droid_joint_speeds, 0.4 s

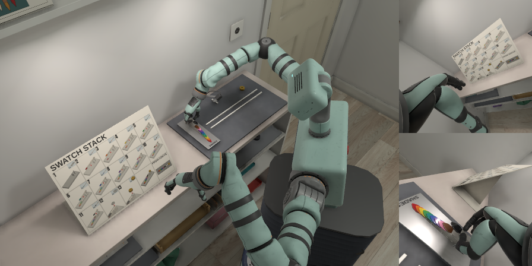R joints 97 69 -88 98 121 -46 -3, 568 -156 68, -3 2 -100, 54 84 0, 1, tips 15 29 90, 15 47 91, 6 37 57. L joints 26 107 29 114 137 -109 73, 420 356 329, 0 0 -100, -100 0 0, 81, tips 13 10 103, 18 -89 104, 3 -90 105. Torso joints 167. Base. Camera 235 859 1184, 19 -64 -75, -96 -29 0

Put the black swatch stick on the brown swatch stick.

[-0.02, -0.01, 0.00, -0.01, -0.03, 0.02, -0.01, 1.00, 0.000, 0.000, 0.000, 0.000, 0.000, 0.000, 0.000, 0.000, 0.000, 0.00, 0.00, 0.00, 0.00, 0.00, 0.00, 0.00, 0.00, 0.000, 0.000, 0.000, 0.000, 0.000, 0.000, 0.000, 0.000, 0.000, 0.000, 0.000, 0.000, 0.000]
